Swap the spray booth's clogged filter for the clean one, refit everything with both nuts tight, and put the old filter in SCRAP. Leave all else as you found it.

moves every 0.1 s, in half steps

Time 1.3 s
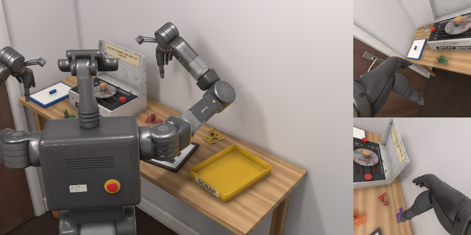C533 R483708663500600500490500600096t515488623i521606624m504606625r487607622l472604602e537705601 L351723642500600500510500400096t515512623i521394624m504394625r487393622l472396602e308717569

R500498498 L500498498
B501503496
B504511485
B508521470
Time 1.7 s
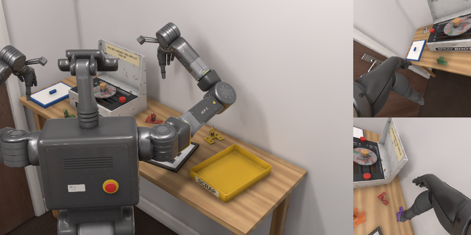C533 R486708662500600500493500600096t515488623i521606624m504606625r487607622l472604602e537705600 L352722645500600500507500400096t515512623i521394624m504394625r487393622l472396602e307717571

B511531456
B515539445
B518546436
B520549430
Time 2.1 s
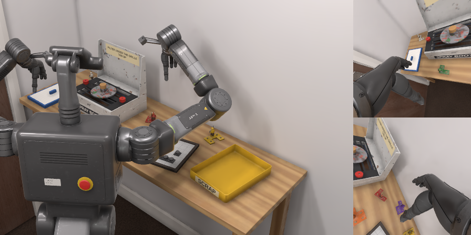C533 R491708657500600500510500599096t515488623i521606624m504606625r487607622l472604602e532705588 L356723663500600500490500401096t515512623i521394624m504394625r487393622l472396602e301717595

B520551427
B521551427
B520548431
B517543439
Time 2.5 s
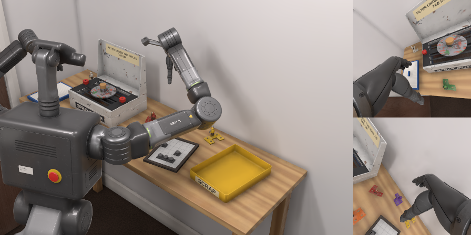C533 R497708650500600500531500595096t515488623i521606624m504606625r487607622l472604602e523705572 L367723684500600500469500405096t515512623i521394624m504394625r487393622l472396602e299717630

B514537447
B511529459
B507519473
B502508489
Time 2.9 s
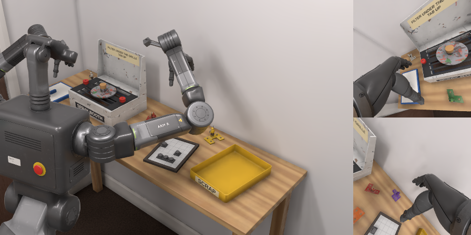C533 R500708645500600500541500591096t515488623i521606624m504606625r487607622l472604602e516705564 L374723693500600500459500409096t515512623i521394624m504394625r487393622l472396602e301717650

hold
hold
hold
hold
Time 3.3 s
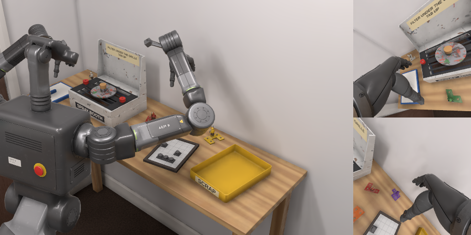C533 R500708644500600500541500591096t515488623i521606624m504606625r487607622l472604602e516705564 L375723692500600500459500409096t515512623i521394624m504394625r487393622l472396602e301717650

hold
hold
hold
hold
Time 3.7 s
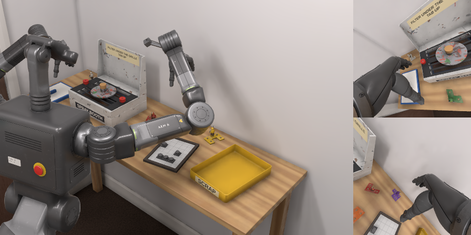C533 R500708645500600500541500591096t515488623i521606624m504606625r487607622l472604602e516705564 L374723692500600500459500409096t515512623i521394624m504394625r487393622l472396602e301717650

hold
Li498500500m500512501r500507501l500501500
Li496500500m500543488r500533498l502518507
Li495500500m501558464r501561474l505549500
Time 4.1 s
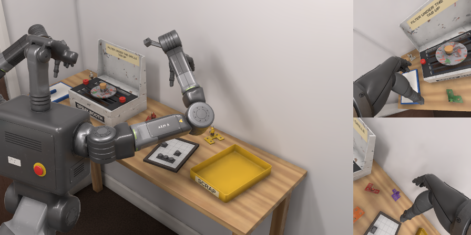C533 R500708645500600500541500591096t515488623i521606624m504606625r487607622l472604602e516705564 L374723693500600500459500409086t515512623i518395624m504427619r488418621l473408607e301717650

Lm502541455r502553453l507561474
Li498500500m502517468r500527452l504541454
Lm501504487r501506474l501513463
Lm500502493r501501494l500500482
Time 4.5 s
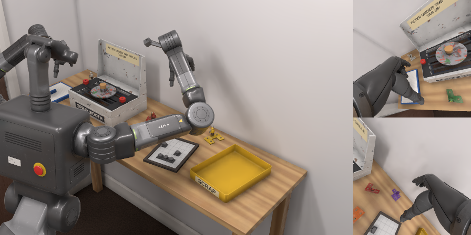C533 R500708645500600500541500591096t515488623i521606624m504606625r487607622l472604602e516705564 L374723692500600500459500409072t515512623i515395624m506456579r490460570l478461564e301717650

Lr501500498
Rm500499500 Lm500500497r500499496l501500497
Ri498500500m500488501r500494501l500499500
Ri496500500m500457488r500467498l502482507 Lr500500498
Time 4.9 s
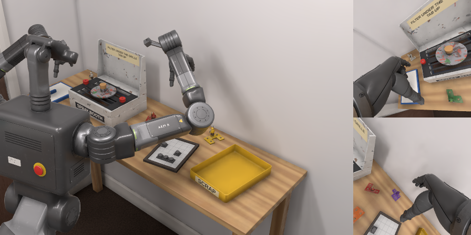C533 R500708645500600500541500591096t515488623i520606624m504597626r487602622l472602603e516705564 L374723693500600500459500409072t515512623i515394624m506457575r490460566l479461560e301717650

Ri495500500m502443464r502439474l505451500
Rm502459455r502447453l507439474
Ri498500500m502483467r504473453l505459452
Rl503486463
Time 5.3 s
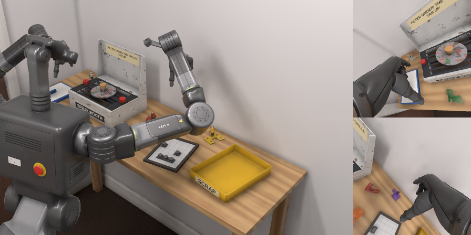C533 R500708645500600500541500591072t515488623i515605624m506545579r490540573l479538569e516705564 L374723692500600500459500409072t515512623i515394624m506456575r490460566l479461560e301717650

Rm500498493r500499492l500500483
Rr500500498
R490500499t500505501i500495501r500500496l501501497 L505502503500502500500t500495501i500504501
R471506501500504500500t500510502i500490502 L518510517500508500500t500490502i500510502
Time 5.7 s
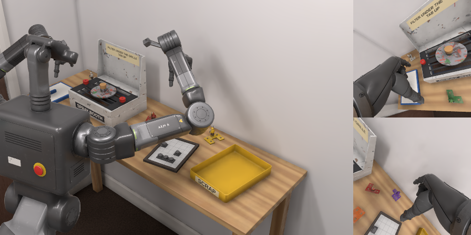C533 R499708645500600500541500591066t515491624i515602625m506543574r490540567l479539560e516705564 L375724693500600500458500409067t515509624i515398625m506456575r490460566l479461560e301717650

R445514505500506500500t500512501i500488501 L535522534500516500500t500488501i500512501
R421520509500510500500t500512500i500487500e487488528 L551532552500524500500t500488500i500513500
R406524511500512500500t500510500i500489500e484474529 L559538560502528499500t500490500i500511500
R396524511500512500500t500511500i500488500e479460534 L561538561502528499500t500489500i500512500
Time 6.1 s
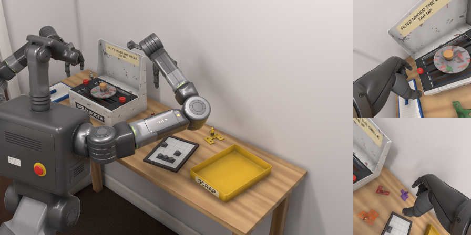C533 R482713647500600500548500588043t515506625i515585625m506543574r490540566l479539560e513703569 L386731705500600500443500418044t515494625i515414625m506456575r490460566l479461560e309720654

R397526509500512500500t500512500i500488500e474458539 L551532550502524499500t500488500i500512500
R396526511500512500500t500510500i500490500e465456547 L539522535502518500500t500490500i500510500
R400530518500512500500t500509500i500495500e458458553 L522512520502512500500t500491500i500505500
R404534527500512500500t500502499i500495499e450466559 Lt500499500i500504500
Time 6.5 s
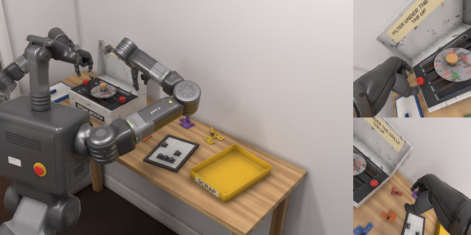C533 R461720651501600500555500583025t515518625i515574625m506543574r490540566l479539560e506694579 L393735712499600500433500425026t515482625i515425625m506457574r490460566l479461560e317721656

R412540539501514502500t501515497i502482496m500500498r500501498l500500498e441486568 Lt501485497i502518496m500500498r500500498l500499498
R419546552501514502500t500502500i499500500m500501500r500501500l499500500 Lt500498500i500501500m500500499r500500499l500499500
R433548559500512500500t500509499i500494499m500500499r500500499l500500499 L500498498m500500501r500500501
R447548563500512500500t499495501i498509502m500500501r500500501l500500501 Lm500500501r500500501l500500501
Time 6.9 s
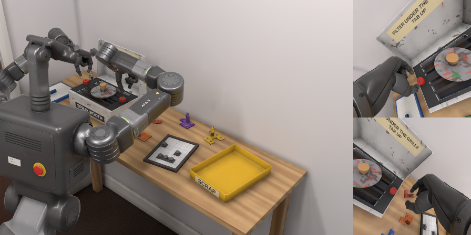C533 R445729662500600499563500578013t515526623i516566624m506543573r490540565l478539559e493693593 L393735712500600500433500425021t515478625i516428625m506457574r490460566l479460560e317721656

R461540556502510500500i499506501 Li499497500
R475530541502506500500
R488514524502504500500
R496504507
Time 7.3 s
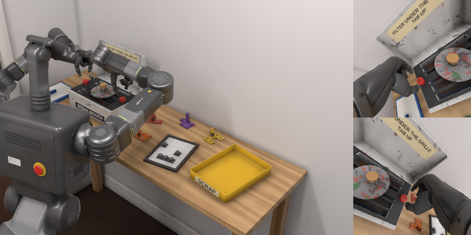C533 R440735670500600500567500575022t515521624i515573625m506543574r490540566l478539560e484696600 L393735712500600500433500425023t515479625i515427625m506457574r490460566l479460560e317721656

hold
hold
hold
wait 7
R501496496 L501494494
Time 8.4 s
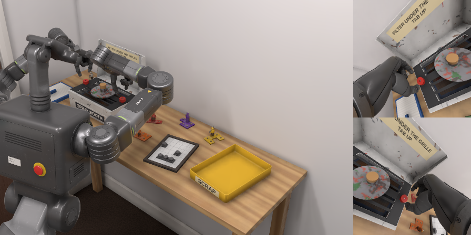C533 R440735670500600500567500575022t515521624i515573625m506543574r490540566l478539560e484696600 L393735712500600500433500425023t515479625i515427625m506457574r490460566l479460560e317721656

hold
hold
hold
R501514496 L500512498
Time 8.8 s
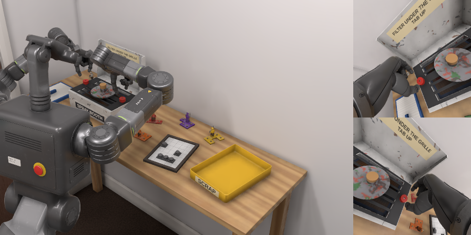C533 R440735670500600500567500575022t515521624i515573625m506543574r490540566l478539560e484696600 L393735711500600500433500425023t515479625i515427625m506457574r490460566l479460560e317721656

R501530494 L502528499
R503540497 L503540497
R502538499 L501540496
R501534496 L499534496
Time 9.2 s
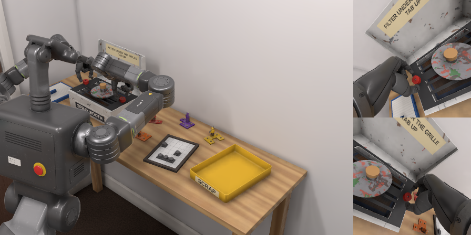C533 R440744670500600500567500575022t515521624i515573625m506543574r490540566l478539560e485699600 L393744711500600500433500425023t515479625i515427625m506457574r490460566l479460560e316725655

R499526496 L499524498
R501512496 L500512498
hold
hold
hold
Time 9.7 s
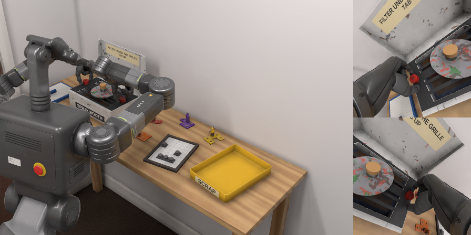C533 R440746670500600500567500575022t515521624i515573625m506543574r490540566l478539560e485701600 L393746711500600500433500425023t515479625i515427625m506457574r490460566l479460560e315727654

hold
R494498482 L497496481
R485498471 L488496468
R470496488 L470496486
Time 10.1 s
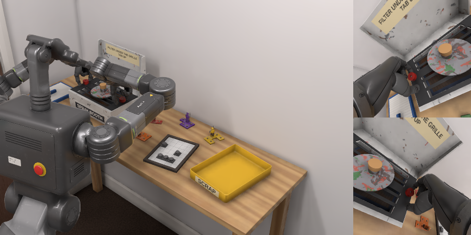C533 R438746667500600500567500574025t515521624i514579626m506543574r490540566l478539560e486701600 L392746708500600501433500425026t515479625i515421626m506457574r490460566l479460560e313727654

R465496518 L465496518
R496498538i501491499 L498498541i500508500
R542498539i502490499 L543498542i500509500
R569498511i501496500 L567496511500500500500i500503500
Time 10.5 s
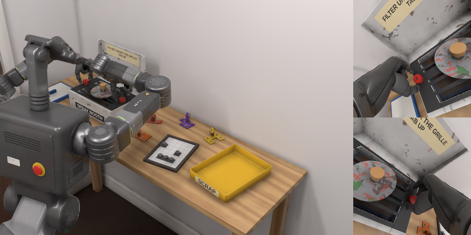C533 R440746674500600500567500575023t515519624i515572625m506543574r490540566l478539560e483701602 L394746715500600500433500425024t514481625i515428626m506457574r490460566l479460560e317727655

R557498477i500500501 L555496477i500500499e531496508
R507498454i500501500 L508496453i500499500e479502493
R460500455t496508499 L460496453t506491499
R434498485t499503500e462508527 L434498485
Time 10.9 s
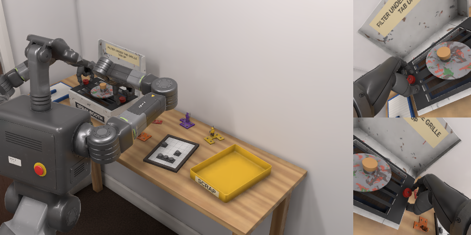C533 R440746666500600500567500574023t515521624i515575625m506543574r490540566l478539560e487701599 L393746708500600501433500425023t515479624i515426626m506457574r490460566l479460560e315727654

R444496519e453506531 L444498519t500499500
R492498539t500499500 L493500544
R542496539i501491500 L541498541t499501500i499508499
R569498511i500497500 L568496509i500503499
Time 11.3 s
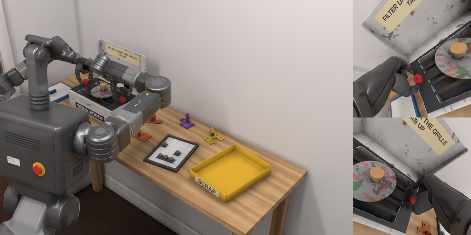C533 R440746674500600500567500575024t515519624i515573625m506543574r490540566l478539560e483701602 L394746715500600500433500425024t514481624i515427625m506457574r490460566l479460560e316726655

R558498476i499500500 L558496476i500501500
R507498454t497505500i500501500 L508494453t505495500i500499500
R460498455t496508500 L460496453t507491500
R432498485t499503500 L432496485t503496500
